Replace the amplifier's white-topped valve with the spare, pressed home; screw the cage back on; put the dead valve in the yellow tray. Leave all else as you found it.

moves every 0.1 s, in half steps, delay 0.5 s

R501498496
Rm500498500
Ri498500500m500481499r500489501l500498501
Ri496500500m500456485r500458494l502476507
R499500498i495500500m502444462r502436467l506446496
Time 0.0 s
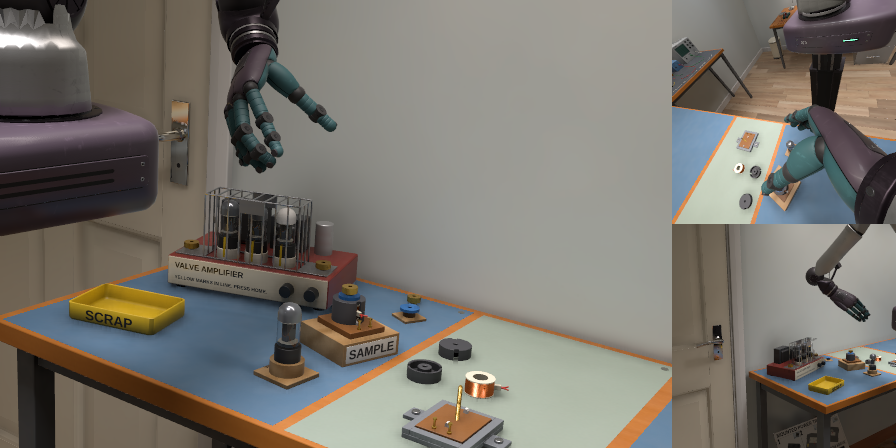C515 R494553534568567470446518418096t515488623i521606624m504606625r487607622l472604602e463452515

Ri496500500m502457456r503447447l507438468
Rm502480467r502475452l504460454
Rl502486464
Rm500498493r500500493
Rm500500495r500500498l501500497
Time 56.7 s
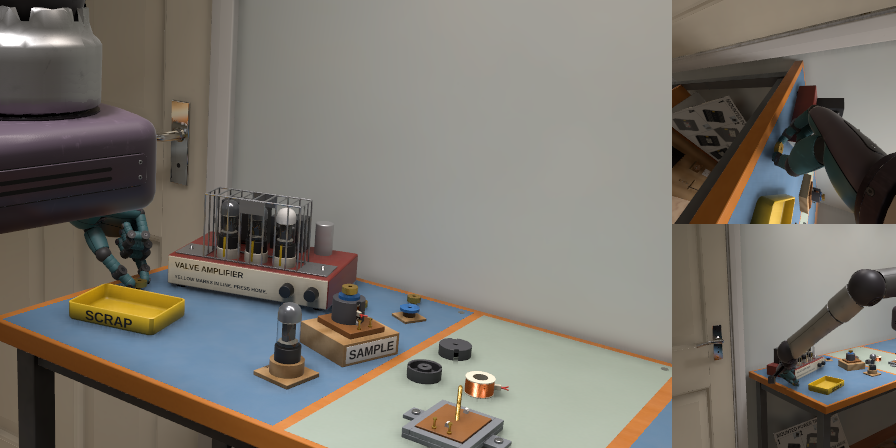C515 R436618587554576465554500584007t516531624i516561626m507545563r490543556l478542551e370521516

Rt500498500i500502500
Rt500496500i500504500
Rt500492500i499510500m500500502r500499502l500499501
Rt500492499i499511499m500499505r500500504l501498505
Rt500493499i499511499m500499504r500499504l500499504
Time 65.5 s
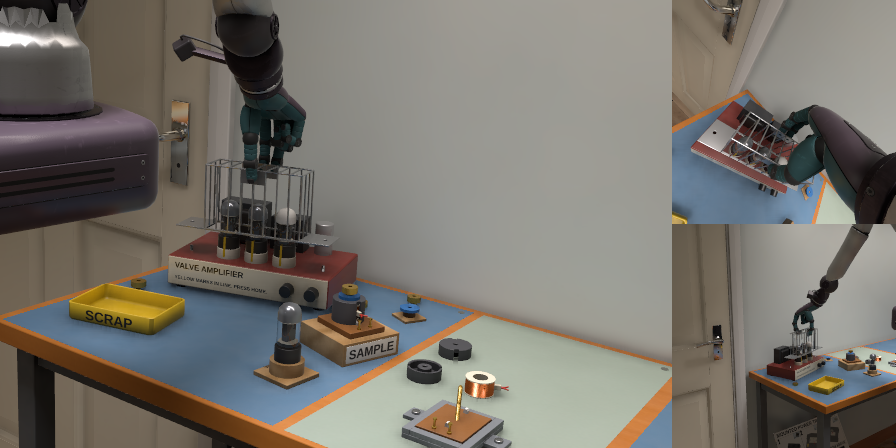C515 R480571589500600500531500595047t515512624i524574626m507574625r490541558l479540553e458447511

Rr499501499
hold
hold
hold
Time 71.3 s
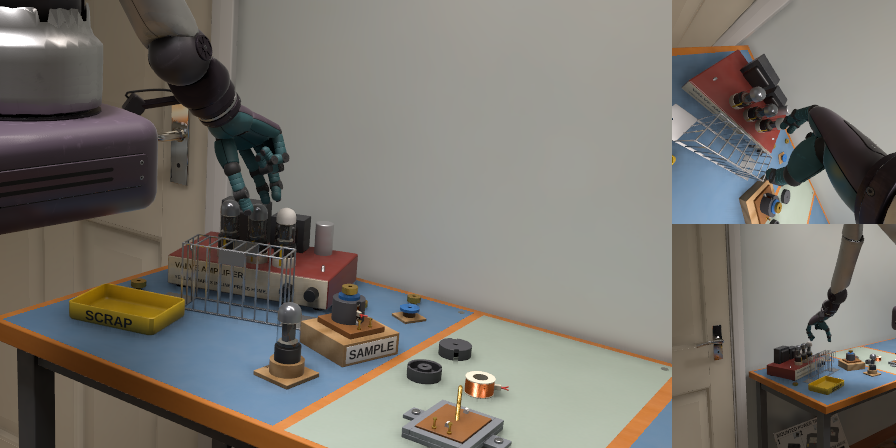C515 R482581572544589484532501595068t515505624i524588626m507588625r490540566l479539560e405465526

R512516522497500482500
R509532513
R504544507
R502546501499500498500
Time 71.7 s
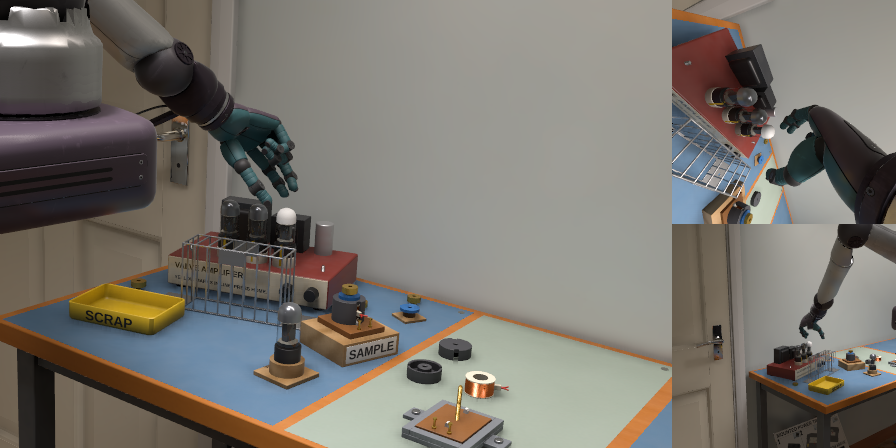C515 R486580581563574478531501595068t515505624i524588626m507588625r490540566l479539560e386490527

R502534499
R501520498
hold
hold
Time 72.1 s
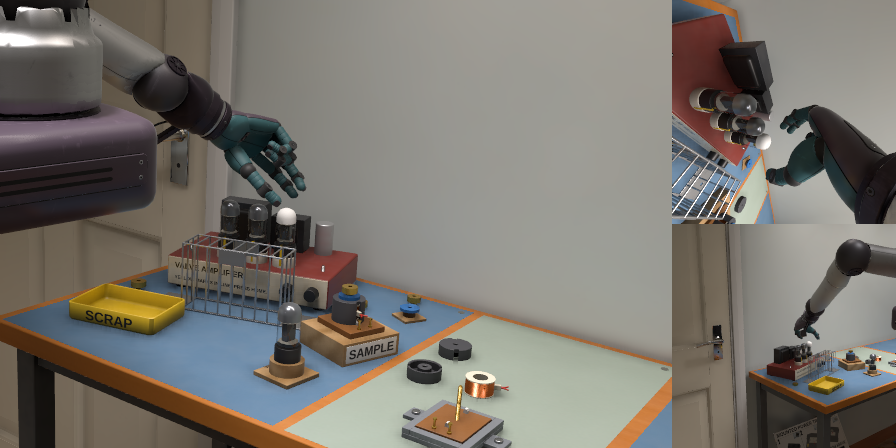C515 R489584585570567477531500595068t515505624i524588626m507588625r490540566l479539560e382504527

hold
hold
hold
hold
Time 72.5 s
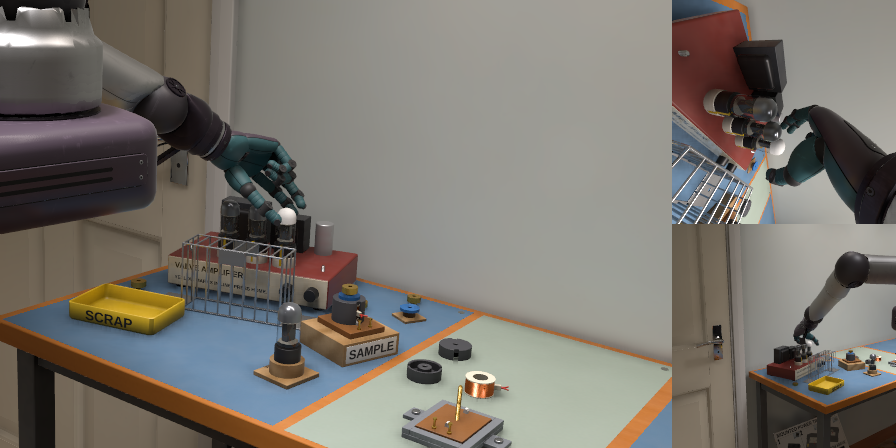C515 R489589585571567476531500595068t515505624i524588626m507588625r490540566l479539560e382509527

R501510496502498501500t500505500i500497500m500495500
R499522498
R499528496i500497500m500495500
R499524498t500504500i500496500m500495500
R501514498t500504500m500495500
R501506498t500504500i500496500m500495500
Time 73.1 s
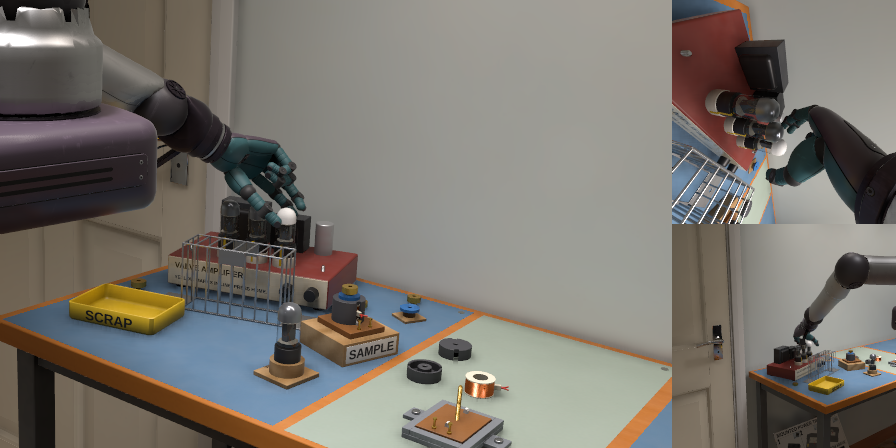C515 R489590585571567477531500595067t515506624i524587626m507588625r490540566l479539560e382510527

Rt500504500i500496500m500495500
Rt500504500i500495500m500495500
Rt500504500i500495500m500495500
Rt500504500i500495500m500495500
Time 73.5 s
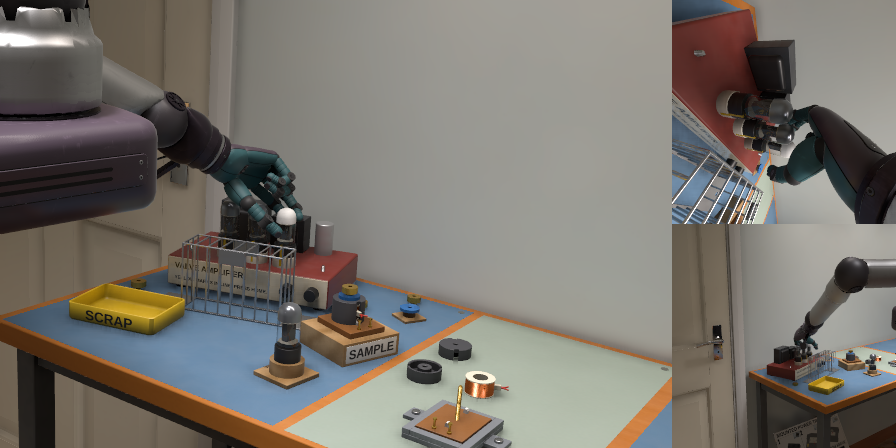C515 R489594585571567477531500595055t515511624i524583626m507581625r490540566l479539560e382513527

Rt500504500i500494500m500495500
Rt500504500i500494500m500495500
Rt499504500i500494500m500495500
Rt499504500i500493500m500495500
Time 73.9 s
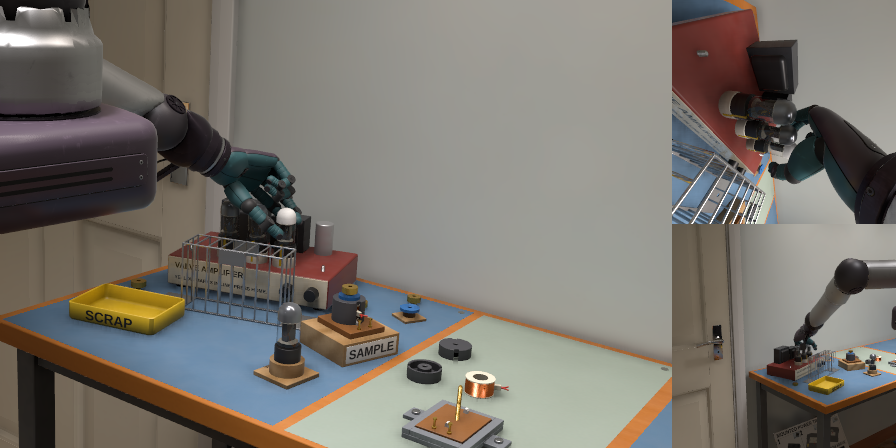C515 R489594585571567477531500595045t515516624i524577626m507575625r490540566l479539560e382513527

Rt500505500i500493500m500495500
Rt500505500i500493500m500495500
Rt500505500i500498500m500494500
Rt500505500i500499499m500500499
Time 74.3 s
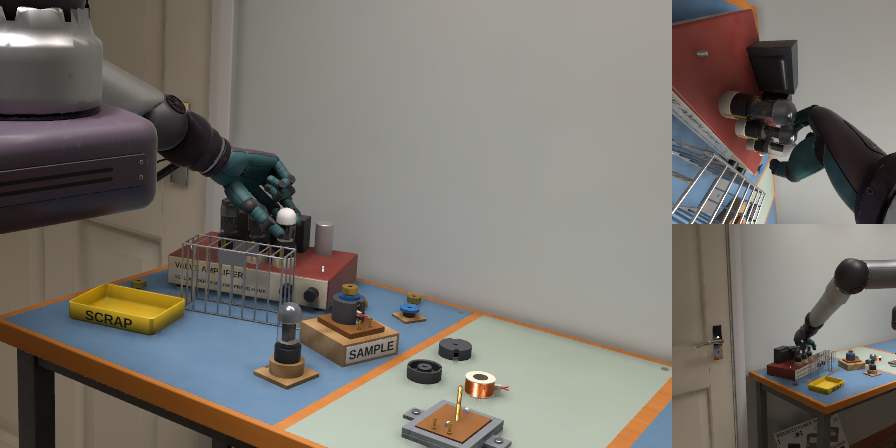C515 R489594585571567477531500595034t515520624i524570626m507569625r490540566l479539560e382513527

Rt500501500i500497499m500498499
Rt501514496i499489497m499492496r500500499l500500499
Rt503527491i497482495m499484494r500500497l500500497
Rt504536484i496477492m499480491l501500497
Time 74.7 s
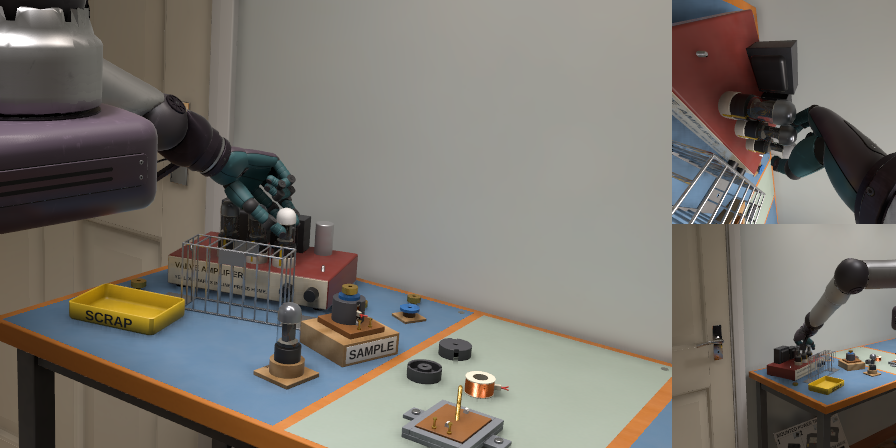C515 R489594585571567478530500595024t515526625i524565626m507564626r490540566l479539560e382513527

Rr500500497
Rt504536484m498481491r500500497l501501497
Ri496478491
Rr500500497
R501490496r500501497l500500498
R501480496
R501472496i498477491r500501497l500500498
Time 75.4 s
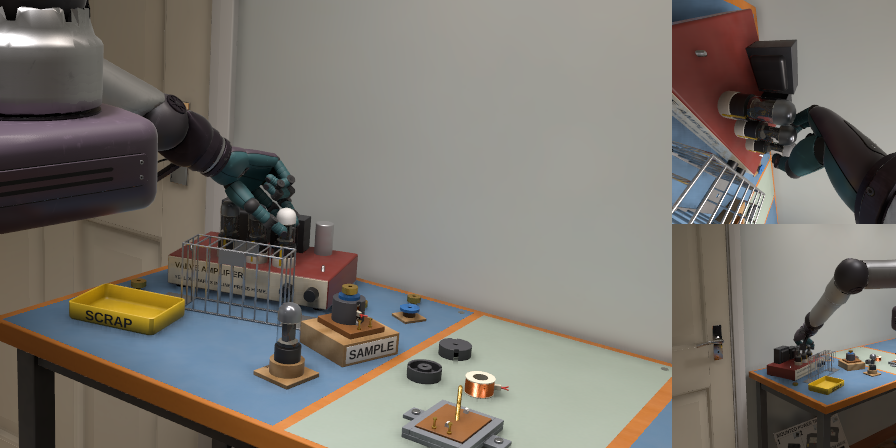C515 R489594585571567478531500595019t515528624i524563626m508563625r490540563l479539557e382513527

R499468496
R501464498
R501458498r500501499l500501499
R501460498
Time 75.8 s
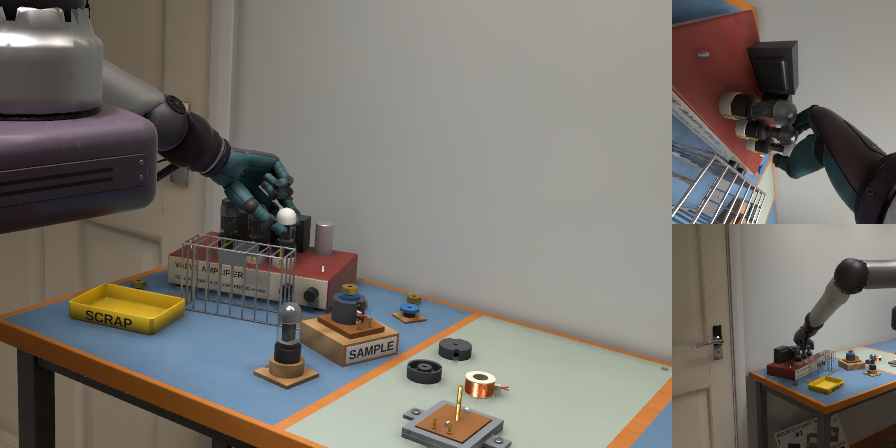C515 R489594585571567477530500595019t514528624i522564626m504562625r490540559l479540553e382512528

R499466498
R499478496r499501499l500501499
hold
hold
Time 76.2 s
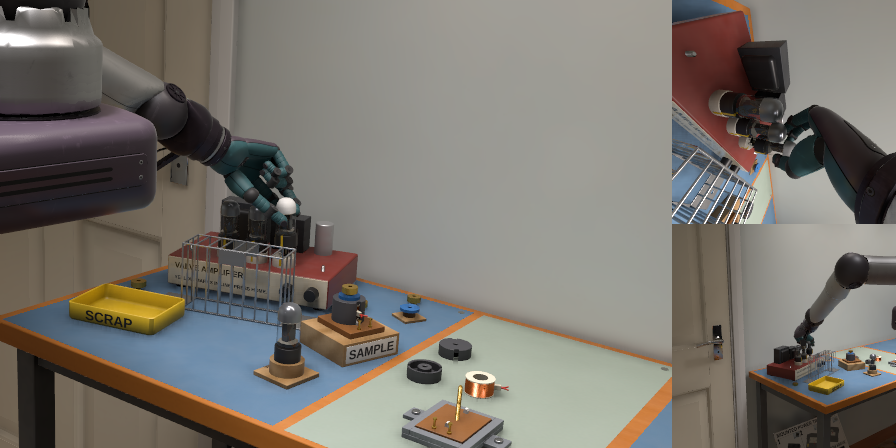C515 R489589585571567478531500595019t514528624i524563626m504562625r490541557l479540552e382507527

hold
R501498498
hold
hold
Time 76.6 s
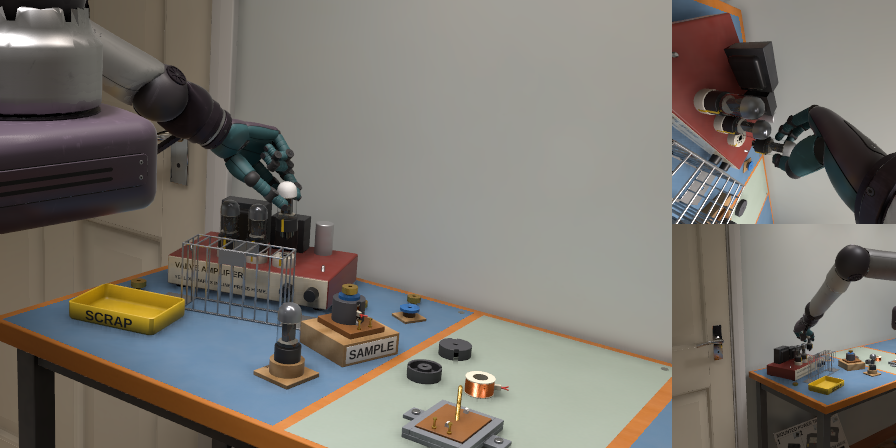C515 R489584585571567478531500595019t514528624i524563626m504562625r490542556l478541551e382503527

R501494490501498504500
R497490482498496512500
R492484471498492522500
R488480463495488530500
R485478454495486538500
R481478451494484542500
R479478450495482544500
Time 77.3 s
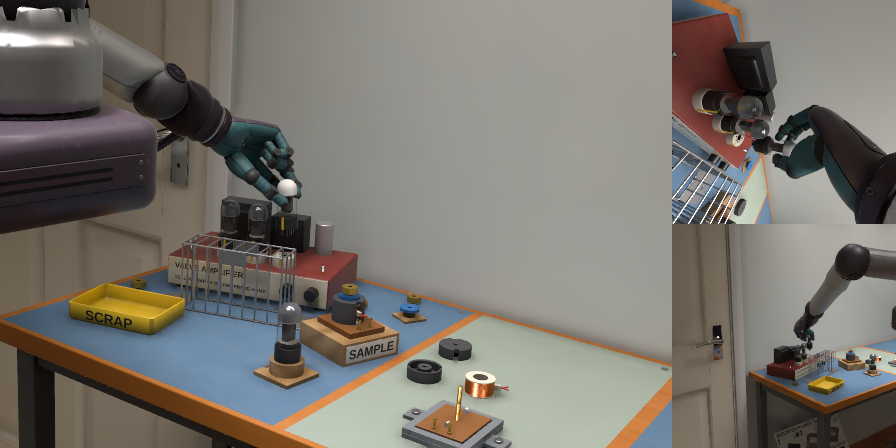C515 R489584585570568478530500595019t514528624i524563626m504562625r490542556l478542551e384499528

R479480450494482546500
R481484451494482546500
R481486451494482546500
R483490451495482544500
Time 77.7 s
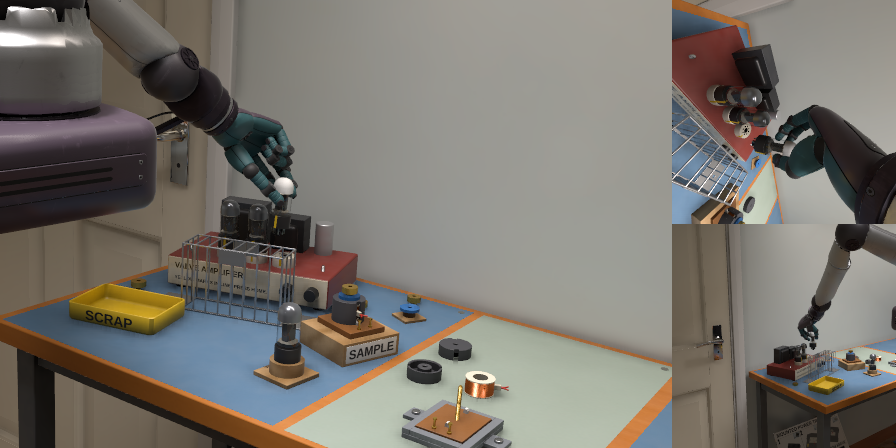C515 R486582579559578480524508597019t514528624i524563626m504562625r490542556l478542551e403471528

R483494451496482543500
R485500452496482543500
R485504452495484544500
R485508452495484544500
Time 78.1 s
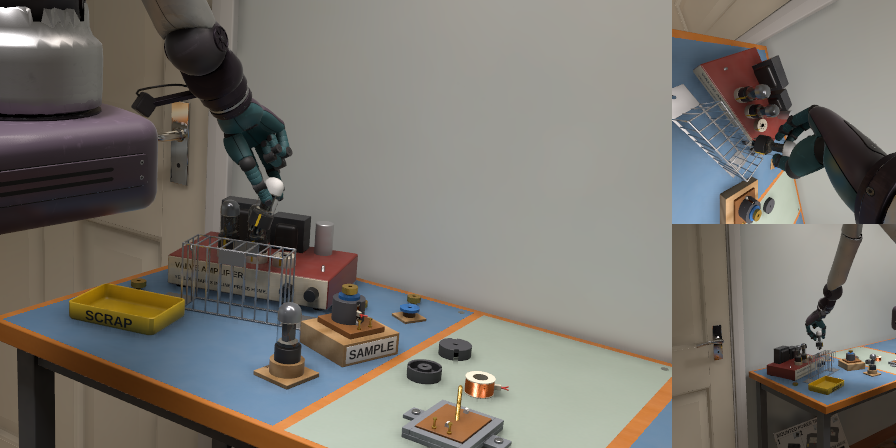C515 R482580570536591482509516598019t514528624i524563626m504561625r490542556l478542551e436450520

R483512451494484546500t503536484i496477491r500501500
R484518449494484546500
R484522449494484548500
R484526449494482548500
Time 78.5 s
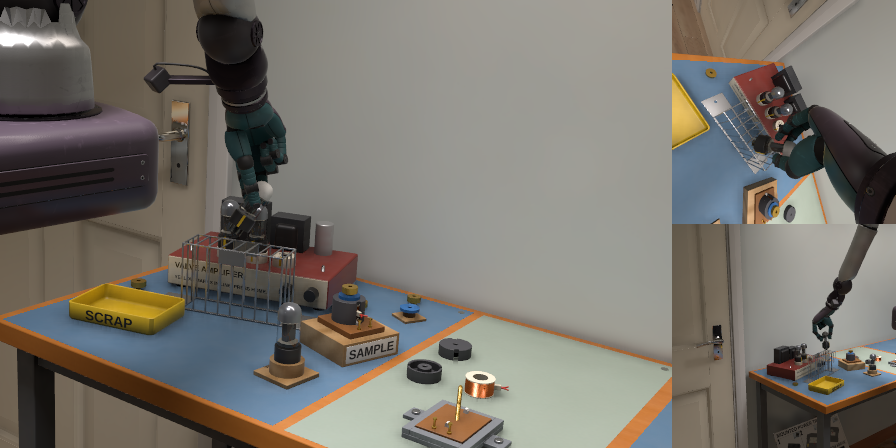C515 R478580563519597482497519598019t514528624i524563626m504561625r490542556l478542551e467446505

R481530451494482548500
R481534451494482546500t508537484m501482491
R481540451494484546500
R481544451494484546500e572626440
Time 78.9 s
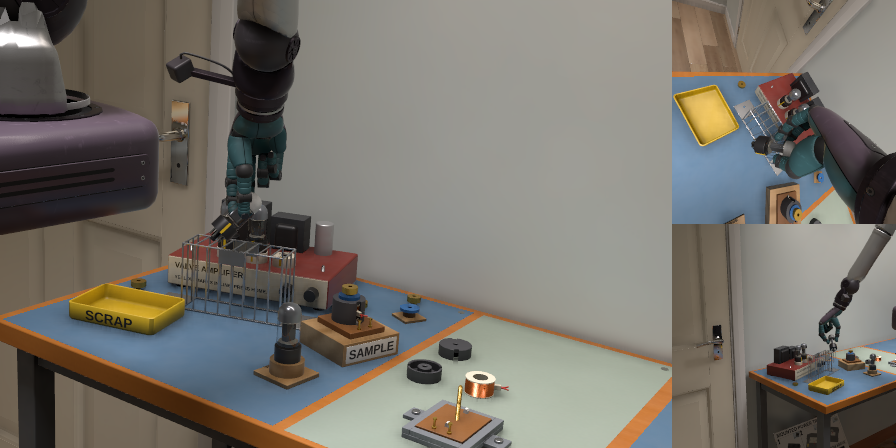C515 R475583555496598480482520596018t512528624i526561626m504562625r490543556l478542551e493455489

R481548451493484546500m500483492e561632449
R481550453493484544500t508529489i494484493m500487494e547628460
R482550455494484540500t508528490i495485494m499488495e534616470
R482546461496486534500i495485494
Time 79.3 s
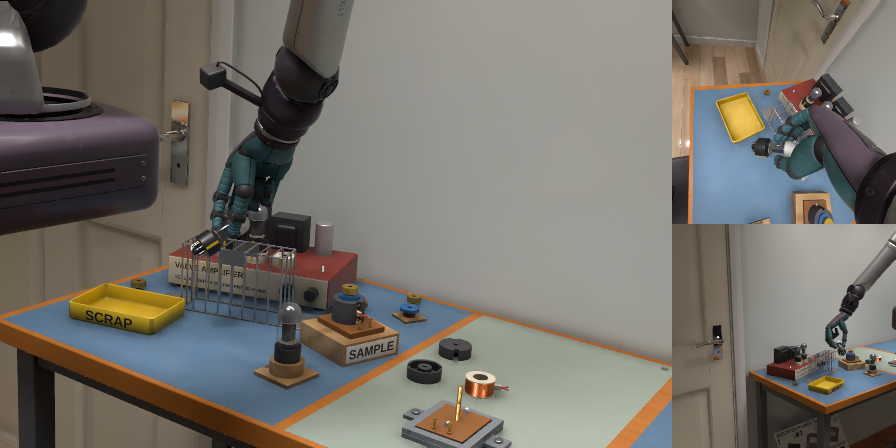C515 R471588547473593475468516593018t511527624i526560625m505562625r490543556l478542551e510473476

R486540469496488528500i497485494
R488532476498492522500
R491528481497494518500
R493538483498494514500
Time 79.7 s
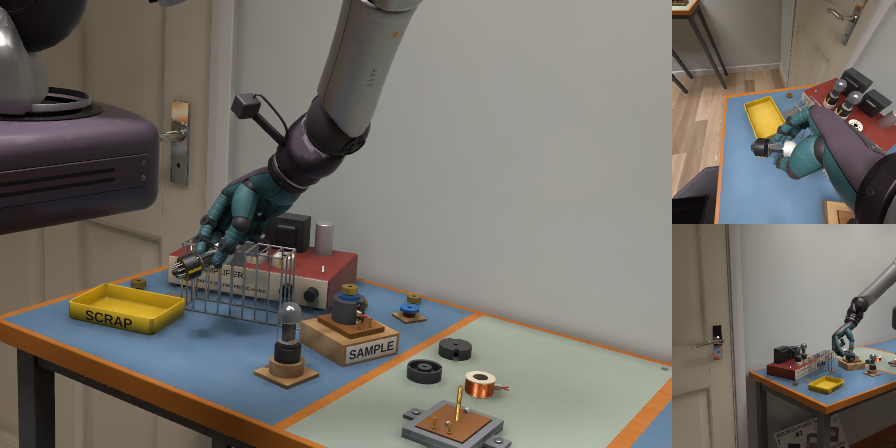C515 R467595539453582468456509589019t512527624i524560625m508562625r490543556l478542551e519493469

R493558483498494514500
R494570486
R495570490500496508500
R497556495499498504500
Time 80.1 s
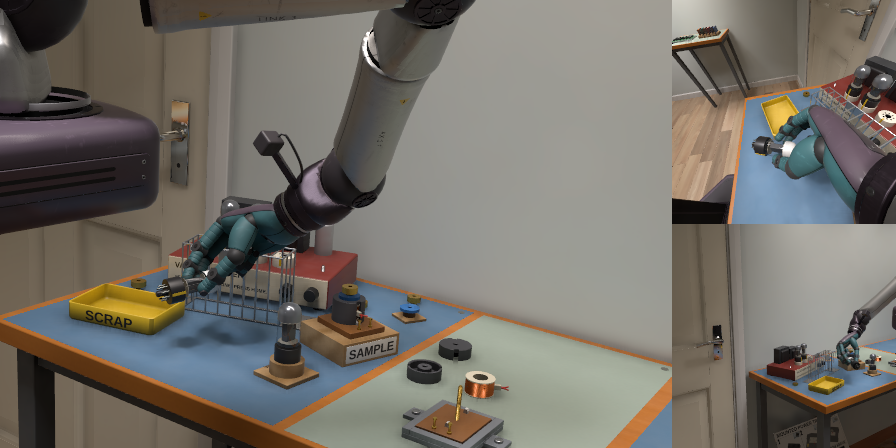C515 R465601534443573464449503586020t515527624i524562626m506562625r490543556l478542551e521505467

R497542497
R498526499
R498512499501500498500
hold
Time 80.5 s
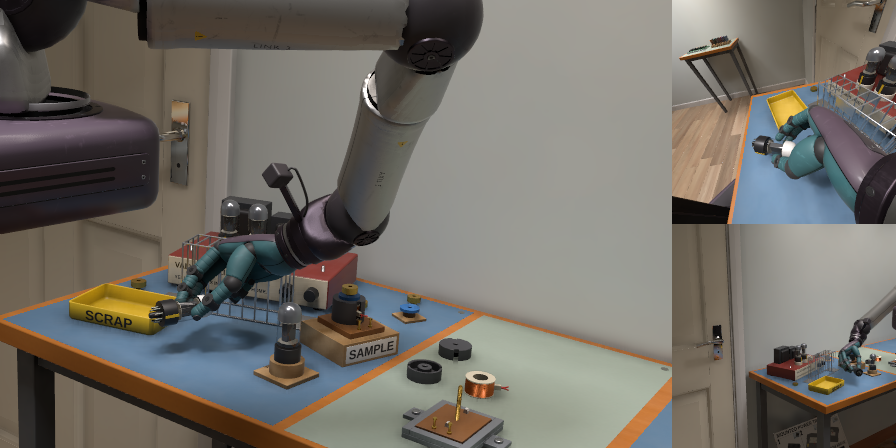C515 R463610532438569461447500585020t515527624i524562626m506562625r490543556l478542551e521516468

Rt504531489i497481493m500488495
Rt504534486i497479492m500486494
Rt504537484i497478491m499484493
R498498499t504538483i496477491
